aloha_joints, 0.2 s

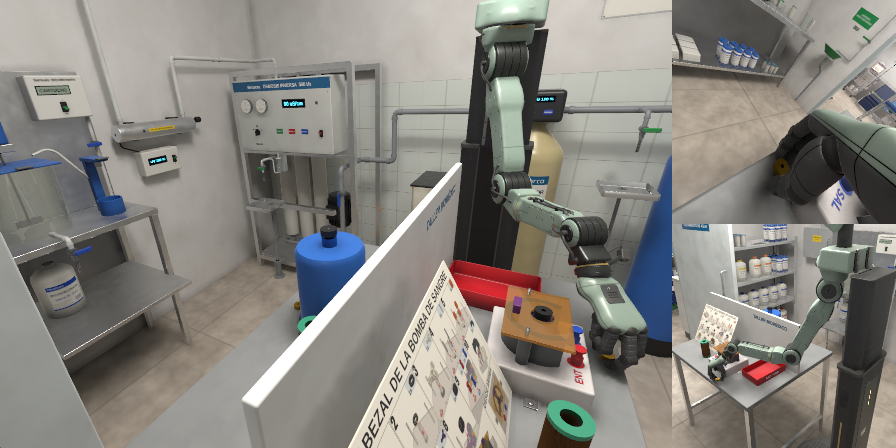R joints -28 19 77 1 -59 -2, 631 314 19, 0 0 -100, 87 49 0, 28, tips 19 32 148, 31 79 150, 8 80 150, -13 49 80. Torso joints 705. Base. Camera 1381 85 576, -80 -46 -38, -47 88 -5
[-0.481, 0.332, 1.350, 0.024, -1.037, -0.038, 0.25, 0.019, 0.032, 0.148, 0.031, 0.079, 0.150, 0.008, 0.080, 0.150, -0.013, 0.049, 0.080, 0.705, 0.000, 0.000, 0.000]

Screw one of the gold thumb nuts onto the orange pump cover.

[-0.482, 0.333, 1.347, 0.024, -1.035, -0.038, 0.18, 0.019, 0.035, 0.148, 0.031, 0.073, 0.150, 0.008, 0.075, 0.150, -0.013, 0.049, 0.080, 0.705, 0.000, 0.000, 0.000]
